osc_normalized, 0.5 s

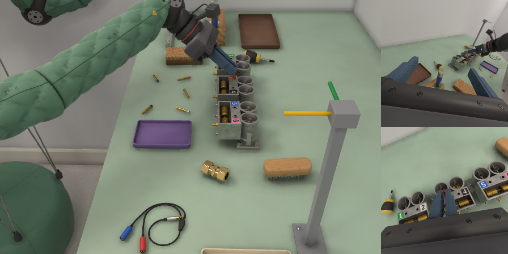R 840 -301 105, 70 -23 -67, -33 -94 -2, 6. L 821 102 220, 51 -83 -21, -85 -52 -3, 110. Camera 647 -1130 597, 9 78 -62, 99 -12 -2

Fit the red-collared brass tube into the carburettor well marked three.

[-0.027, 0.009, -0.017, -0.049, -0.166, -0.003, 1.00, 0.000, 0.000, 0.000, 0.000, 0.000, 0.000, -1.00]
